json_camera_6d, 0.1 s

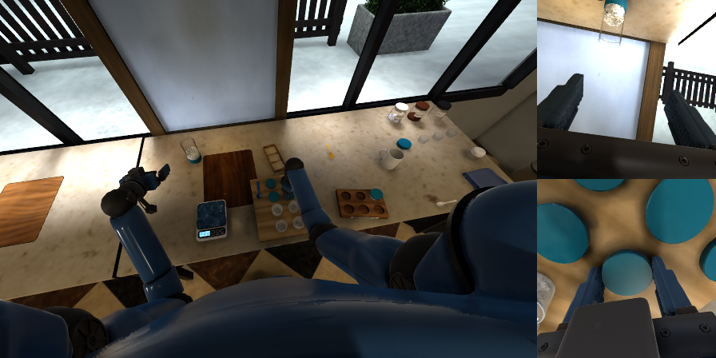R 105 71 979, 0 54 84, 57 -69 44, 57. L -422 -30 709, -15 -42 90, -98 16 -10, 94. Base. Head -10 57. Camera 894, 0 -54 -84
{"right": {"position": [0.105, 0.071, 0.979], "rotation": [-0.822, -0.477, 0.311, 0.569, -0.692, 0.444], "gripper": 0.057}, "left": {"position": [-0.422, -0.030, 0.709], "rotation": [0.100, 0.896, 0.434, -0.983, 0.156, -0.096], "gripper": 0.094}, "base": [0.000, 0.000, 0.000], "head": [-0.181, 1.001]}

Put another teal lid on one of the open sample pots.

{"right": {"position": [0.105, 0.059, 0.957], "rotation": [-0.822, -0.477, 0.310, 0.569, -0.692, 0.444], "gripper": 0.047}, "left": {"position": [-0.422, -0.030, 0.709], "rotation": [0.100, 0.896, 0.434, -0.983, 0.156, -0.097], "gripper": 0.094}, "base": [0.000, 0.000, 0.000], "head": [-0.181, 1.000]}
